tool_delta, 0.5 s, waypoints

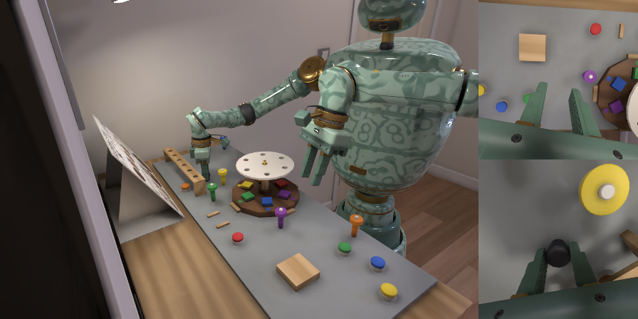R -149 515 921, 0 100 1, 5 1 -100, 30. L 145 333 567, -26 96 -10, -35 0 94, 31. Base. Camera 550, -2 45 89, 100 5 0

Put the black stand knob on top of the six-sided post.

R507505455499500491488 L500500500 B500500500
